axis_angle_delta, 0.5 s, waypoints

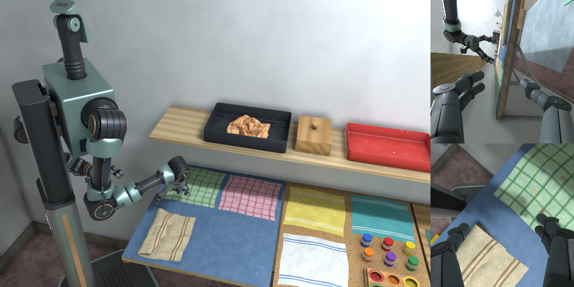R 316 -140 844, 0 38 -93, 100 0 0, 116, tips 0 -67 146, 12 66 147, -12 66 147. L 162 104 809, 57 -82 -8, -14 0 -99, 61, tips 0 39 146, 12 -38 147, -12 -38 146. Base. Camera -187 -1289 1975, 44 70 -56, 85 -52 2

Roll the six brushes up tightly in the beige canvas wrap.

right position: -0.5 -1.2 -0.1; rotation: -0.12 0.20 -0.97 10.2; gripper: 12.0; thumb: 0.0 -0.2 0.0; index: 0.0 0.2 0.0; middle: 0.0 0.2 0.0
left position: 0.0 0.0 0.0; gripper: 6.1; thumb: 0.0 0.0 0.0; index: 0.0 0.0 0.0; middle: 0.0 0.0 0.0
base: 0.0 0.0 0.0
